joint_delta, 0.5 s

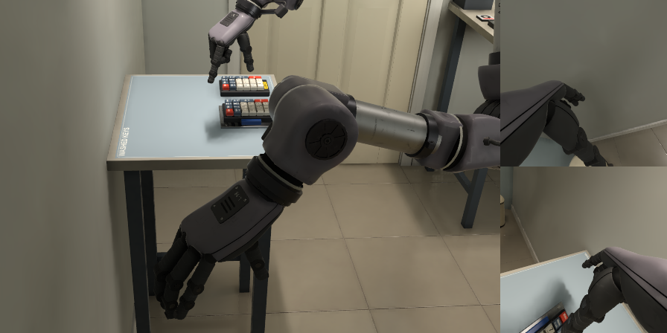R joints -62 49 125 0 -23 37, 212 -369 152, 0 0 -100, 97 25 0, 71, tips 15 -12 123, 26 104 125, 5 44 74, -11 40 66, -27 38 59. L joints 1 25 109 21 -71 8, 487 386 215, 0 0 -100, -100 0 0, 96, tips 15 12 123, 26 -105 124, 5 -106 125, -16 -106 122, -40 -102 103. Torso joints 627. Base. Camera 656 912 700, -32 -80 -51, -94 35 4

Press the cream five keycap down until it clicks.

done
